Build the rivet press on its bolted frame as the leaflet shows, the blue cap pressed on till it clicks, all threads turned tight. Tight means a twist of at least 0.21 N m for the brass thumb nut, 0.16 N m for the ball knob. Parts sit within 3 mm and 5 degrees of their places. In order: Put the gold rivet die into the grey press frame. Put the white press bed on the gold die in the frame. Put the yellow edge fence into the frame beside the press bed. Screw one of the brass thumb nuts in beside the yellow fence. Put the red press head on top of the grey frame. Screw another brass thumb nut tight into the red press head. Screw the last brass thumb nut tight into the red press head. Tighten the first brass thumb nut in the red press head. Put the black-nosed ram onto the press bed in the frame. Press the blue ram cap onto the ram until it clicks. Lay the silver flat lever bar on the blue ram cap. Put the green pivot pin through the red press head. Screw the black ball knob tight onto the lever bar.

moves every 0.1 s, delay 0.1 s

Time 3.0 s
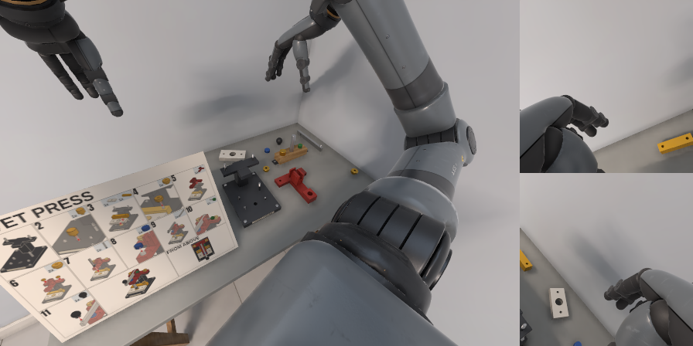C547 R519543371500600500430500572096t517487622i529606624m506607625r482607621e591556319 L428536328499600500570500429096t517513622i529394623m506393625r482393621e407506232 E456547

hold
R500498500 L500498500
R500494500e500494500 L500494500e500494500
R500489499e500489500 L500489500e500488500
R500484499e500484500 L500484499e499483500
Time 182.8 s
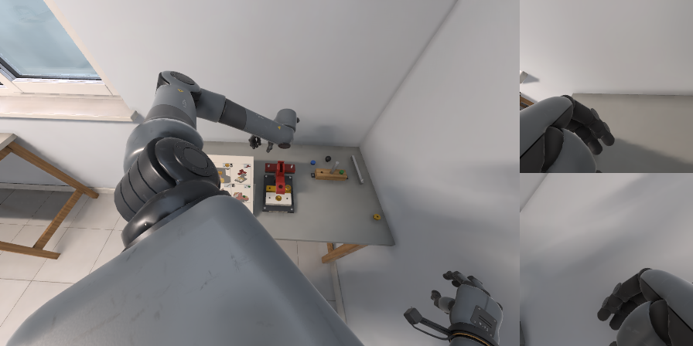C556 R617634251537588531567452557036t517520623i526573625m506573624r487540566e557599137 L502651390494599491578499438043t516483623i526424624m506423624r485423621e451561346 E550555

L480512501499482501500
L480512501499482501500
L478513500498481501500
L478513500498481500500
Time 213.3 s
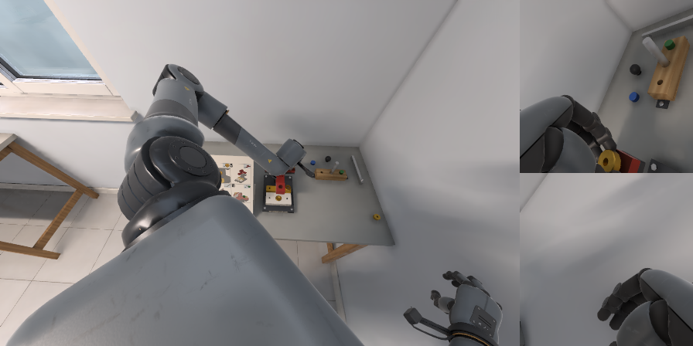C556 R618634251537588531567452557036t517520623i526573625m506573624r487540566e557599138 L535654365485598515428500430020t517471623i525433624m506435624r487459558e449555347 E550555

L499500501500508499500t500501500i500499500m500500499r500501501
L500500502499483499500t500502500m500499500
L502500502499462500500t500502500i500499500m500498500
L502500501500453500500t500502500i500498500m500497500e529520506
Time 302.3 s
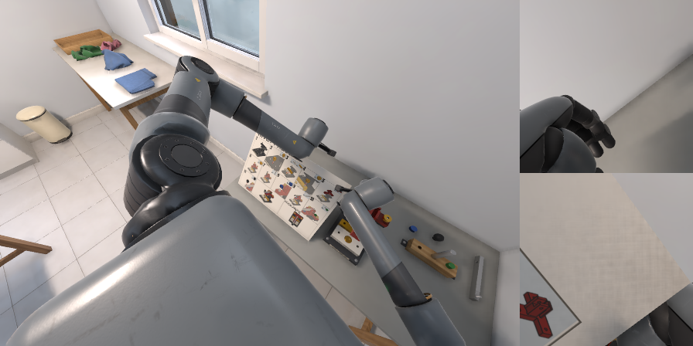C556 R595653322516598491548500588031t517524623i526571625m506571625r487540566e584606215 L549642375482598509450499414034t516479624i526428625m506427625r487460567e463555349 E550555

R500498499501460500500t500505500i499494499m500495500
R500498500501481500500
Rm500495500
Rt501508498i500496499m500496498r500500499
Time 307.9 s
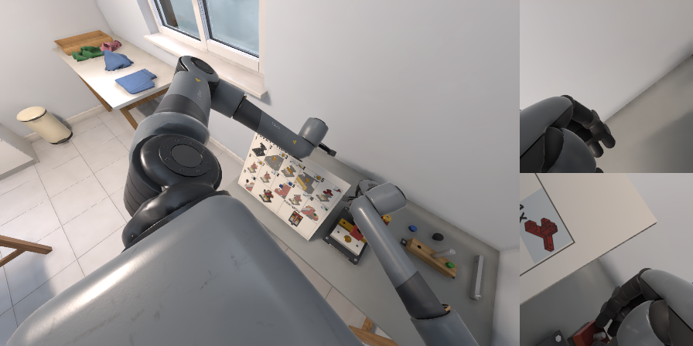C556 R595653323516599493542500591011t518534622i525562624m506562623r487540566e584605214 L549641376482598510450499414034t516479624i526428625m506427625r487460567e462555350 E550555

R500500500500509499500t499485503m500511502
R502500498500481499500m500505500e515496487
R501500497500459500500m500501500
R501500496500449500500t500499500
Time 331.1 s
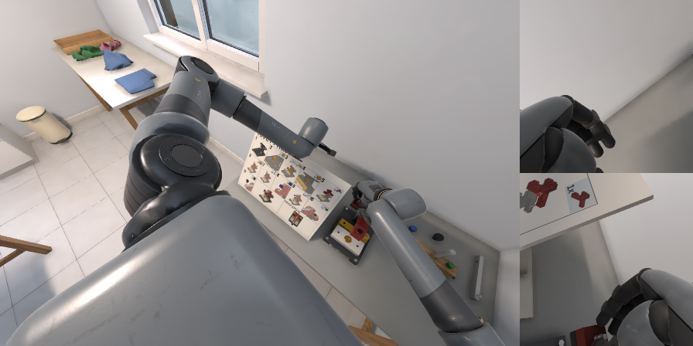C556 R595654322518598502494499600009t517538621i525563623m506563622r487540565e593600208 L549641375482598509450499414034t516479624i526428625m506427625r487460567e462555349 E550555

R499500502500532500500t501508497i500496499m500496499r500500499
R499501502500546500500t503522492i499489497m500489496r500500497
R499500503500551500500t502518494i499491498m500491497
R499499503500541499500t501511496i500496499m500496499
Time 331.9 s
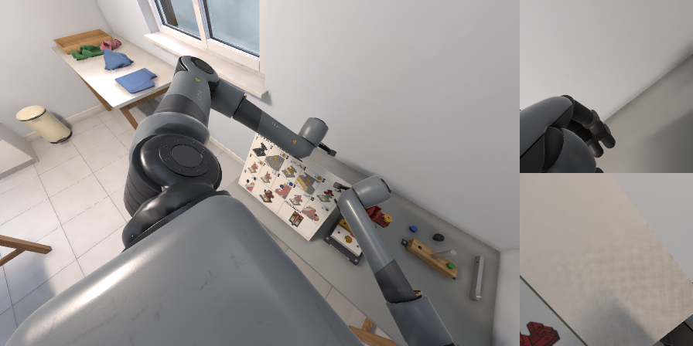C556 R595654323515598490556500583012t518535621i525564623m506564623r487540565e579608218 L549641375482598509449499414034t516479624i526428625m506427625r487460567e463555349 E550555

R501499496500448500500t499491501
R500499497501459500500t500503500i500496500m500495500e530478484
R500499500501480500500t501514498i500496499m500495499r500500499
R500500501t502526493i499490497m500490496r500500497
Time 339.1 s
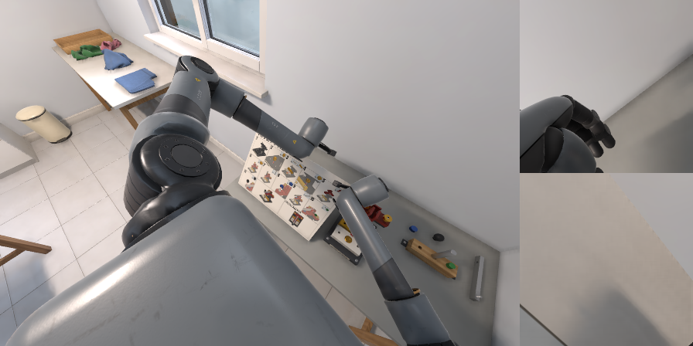C556 R595654323513598489565500576007t518538621i525562623m506560623r487540565e578608219 L549641375482598509450499414034t516479624i526428625m506427625r487460567e463555349 E550555

R501501496500453500500i501507501
R500501497500448500500m500504501e536479476
R499500498500459500500t500504500i500497500m500496500
R500499500500480501500t500505500
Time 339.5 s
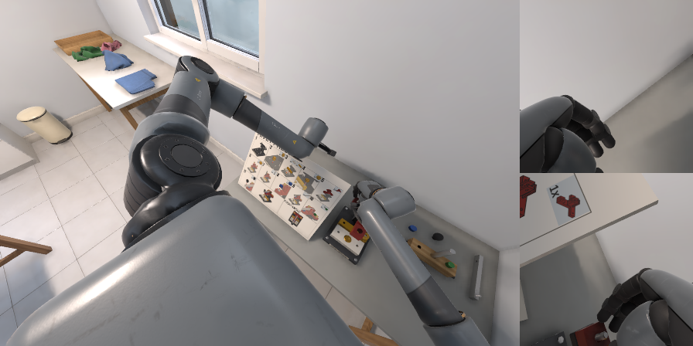C556 R595654322519598501499499600029t517524624i526570625m506569625r487540567e592600209 L549641376482598510449499414034t516479624i526428625m506427625r487460567e462555350 E550555

Ri500496500
Rt500503500i500499500m500499500
R500500500501512500500t501512497i500495499m500495498r500500498
R500500501500532500500t500501500i500499500m500499500r500499500
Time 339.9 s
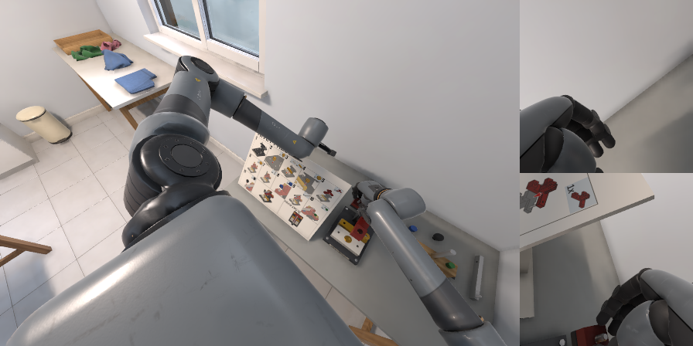C556 R595654322518598501496499600021t517529624i525567624m506565624r487540567e594599208 L549641375482598509450499414034t516479624i526428625m506427625r487460567e462555350 E550555

R499501502500546500500t500508498i500496499m500496499r500500499
R499500503500551499500t499494501i500501501m500502501r500500501
R499500502500541499500t500489501i501507501m500508501
R500500500500521499500t500488501i501510501
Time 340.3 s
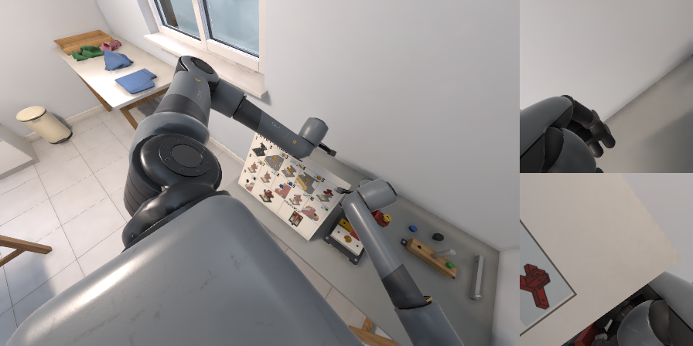C556 R595654323514599490557500582014t517533623i525564624m506563624r487540566e582607216 L549641376482598509450499414034t516479624i526428625m506427625r487460567e463555350 E550555

R501501499500495499500i501509501e506498496
R501501498500468500500i500504500m500502500
R501500496500453500500i500499500
R500499496500448500500e536478475
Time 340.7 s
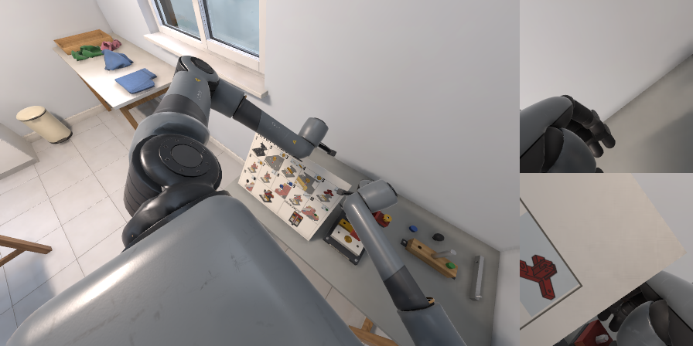C556 R595654323516598493540500592032t517523623i526573625m506571625r487540567e582606215 L549641375482598509450499414034t516479624i526428625m506427625r487460567e462555350 E550555

R500499498500459500500t500505500i499494500m500495500e531477485
R500499500501480500500t500504500i500499500
R499500501t500504500m500495500
R499499500500500501500t500499500i500499500m500499500
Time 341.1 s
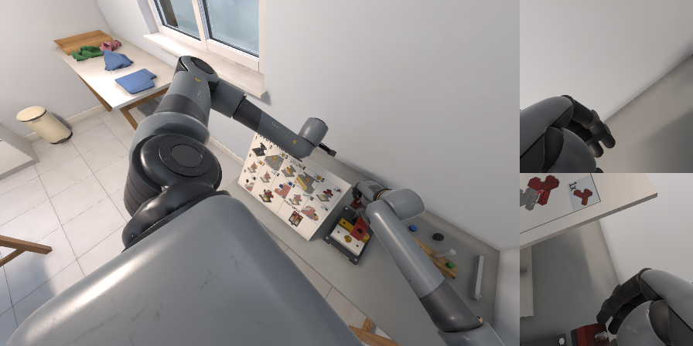C556 R595654322519598502494499600025t517527623i526569625m506567625r487540567e593599208 L549641375482598509450499414034t516479624i526428625m506427625r487460567e462555350 E550555

R500499500500512501500t500508498i499493498m500497498r500500499
R500500501500532500500t502520494i499486497m500491496r500500497
R499501502499546500500t500500501i500498500m500499500r500500501
R499500503500551500500t500499501i500501501m500500501r500500501
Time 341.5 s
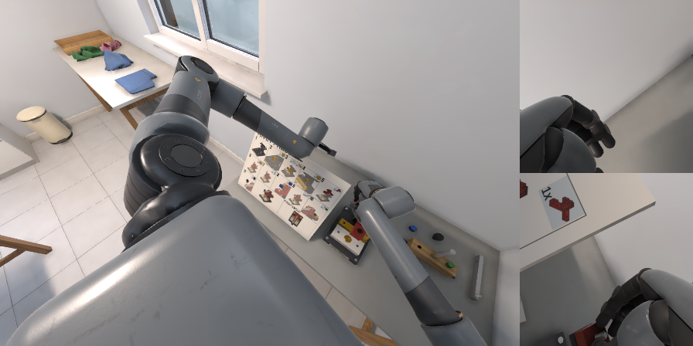C556 R595654323517598496525499597007t518538621i525561623m506561622r487540565e589603210 L549641376482598510450499414034t516479624i526428625m506427625r487460567e462555350 E550555

R499500503500540499500t499494502m500503502
R500501501500521499500t500495501i500505501m500504501
R501501499500495499500t500492501i501507501m500507501
R501501497500468500500t500491501i501507501m500507501e523493479
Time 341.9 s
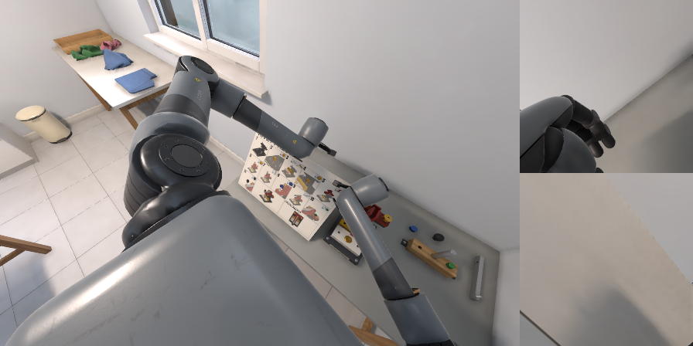C556 R595653323513599489565500576017t517531623i525564624m506564624r487540567e578608219 L549641375482598509450499414034t516479624i526428625m506427625r487460567e463555349 E550555

R501501496499452500500i501507500m500505500
R501501496500448500500
R500500498501459500500t500503500i500499500m500499500
R500499500501480500500t500513498i499493500m500494499r500500499
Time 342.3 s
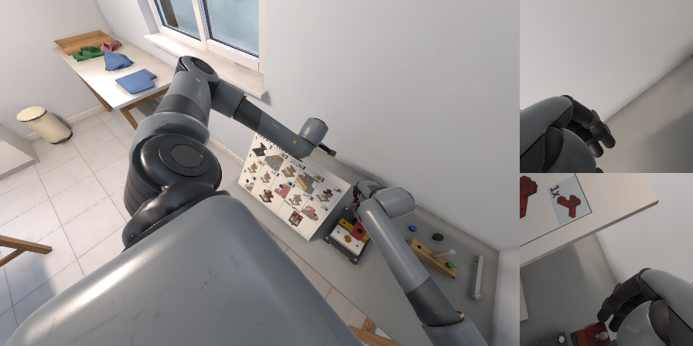C556 R595654322519598500504499600032t517523624i526571624m506571624r487540567e589603210 L549641376482598510449499414034t516479624i526428625m506427625r487460567e462555350 E550555

Rt502526492i499487497m500488496r500500497
Rt500501500i500499500m500498500r500500501
Rt500496501i500501500m500501501r500500501
Rt500505499i500497500m500498500r500501500
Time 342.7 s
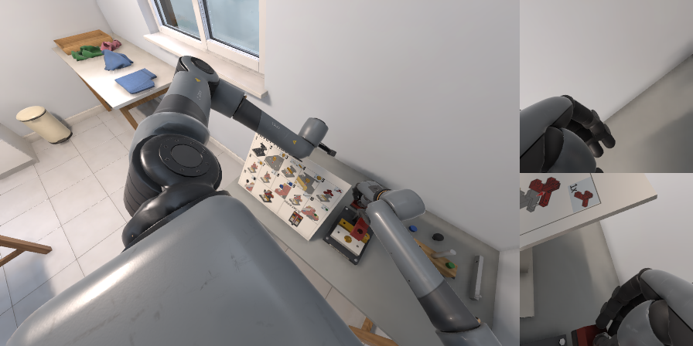C556 R595654322518598502494499600011t518536621i525564623m506563623r487540566e593600208 L549641376482598509450499414034t516479624i526428625m506427625r487460567e463555350 E550555

Rt502521492i499488497m500490496r500500497
R500500501500512500500t499496501i500501501m500500501r500500501
R500500502500532500500t499489503i500505502m500504502e480515511
R499499504500546500500t499486504r500500502
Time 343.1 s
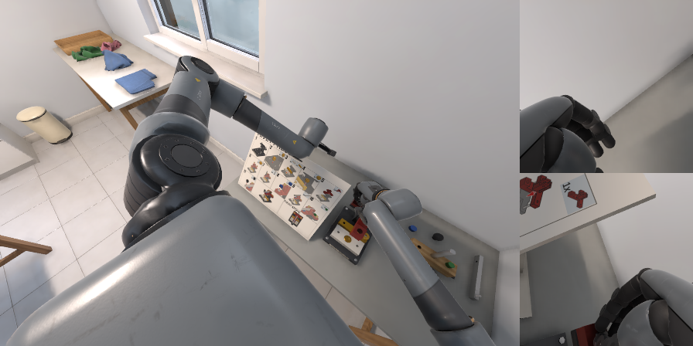C556 R595654322518598500507499600006t517538621i525560623m506560623r487540565e591601209 L549641376482598510450499414034t516479624i526428625m506427625r487460567e462555350 E550555

R499501503500551500500t500493502i500505501
R500501502500541500500t500494500i501508500m500505500
R500501500499521499500t500495499i501511500m500506500
R501501499499495499500i501510500
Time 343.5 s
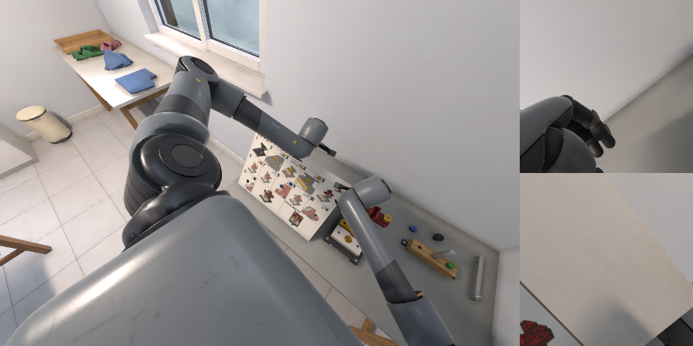C556 R595654323513599489564500577024t517526624i525567624m506567624r487540567e579608218 L549641375482598509450499414034t516479624i526428625m506427625r487460567e463555349 E550555

R501501498500469500500t500498500i500505500e522495479
R501500497500453500500i500498500
R501499497501448500500
R500499498501459500500t500506500i500496500m500495500
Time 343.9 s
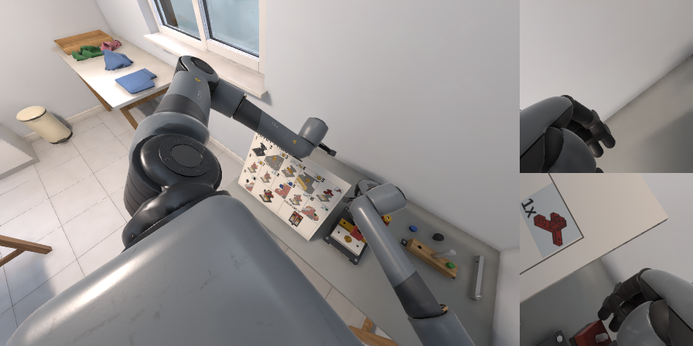C556 R595654323518598496521500598032t517523624i526573624m506570624r487540567e585605213 L549641376482598509449499414034t516479624i526428625m506427625r487460567e462555350 E550555

R500499499501480501500i500496500e516486494
R500499500500495501500i500496500
Ri500496500m500498500
R499500500500512500500i500501500
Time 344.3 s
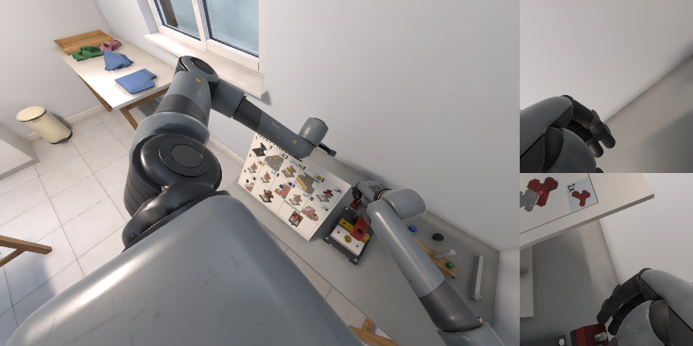C556 R595654322518598502494499600022t517528624i525568624m506566624r487540567e593600208 L549641375482598509450499414034t516479624i526428625m506427625r487460567e462555350 E550555

R499500501500532500500t501506498i500498499m500497499r500500499
R499500502500546500500t500501500i500498500m500499500r500499500
R500500503500552500500t500504499m500498499r500500499
R500500502500541499500t500501500i500499500m500500499
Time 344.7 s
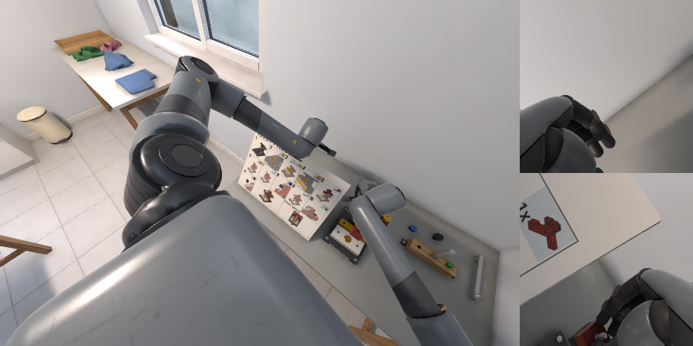C556 R595654323515599493542500591017t517531623i525566624m506564624r487540566e585606213 L549641376482598510450499414034t516479624i526428625m506427625r487460567e462555350 E550555

R500501501500521499500t500498500i500503500m500503500r500501500
R501501499500495499500t500492501i500505501m500506501r500500501e510495497
R501501498500469499500t500491501i501506501m500507501
R502501496500453500500i500505501e536485472
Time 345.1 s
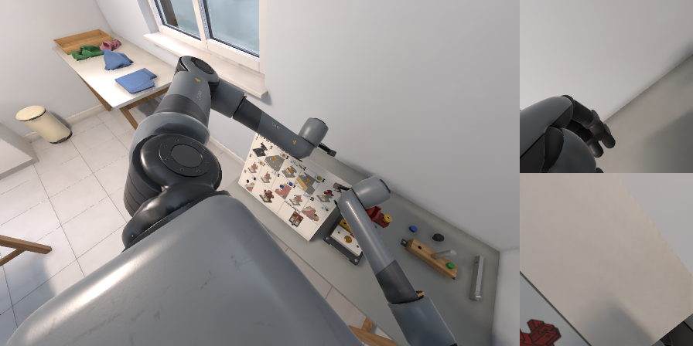C556 R595654323515598491556499583023t517528623i525567624m506567624r487540566e580607218 L549642375482598509449499414034t516479624i526428625m506427625r487460567e463555349 E550555

R501501496499447501500i500504500e539477475
R501500498500459500500t500505500i500495500m500495500e530477485
R500500500501480500500t500505500i500495500m500495500
Ri500495500
